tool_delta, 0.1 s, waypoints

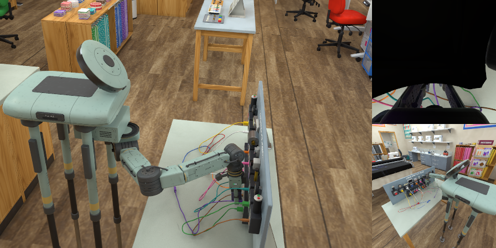R 265 1175 1320, 14 99 -2, -13 0 -99, 16. Base. Camera 1259, 2 52 86, 100 -3 0

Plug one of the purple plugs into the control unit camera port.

R515500503500502500484 B501500500
